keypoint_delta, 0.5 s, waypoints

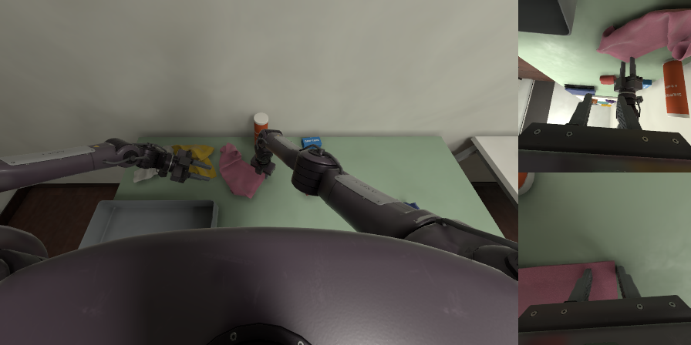R 19 791 406, 0 100 0, 85 0 -53, 40. L -201 597 312, 82 57 0, 0 0 100, 40. Base. Head 0 62. Camera 809, 0 89 47, 100 0 0

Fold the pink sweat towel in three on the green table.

R499504499501499500501499500 L499500500 B500500500
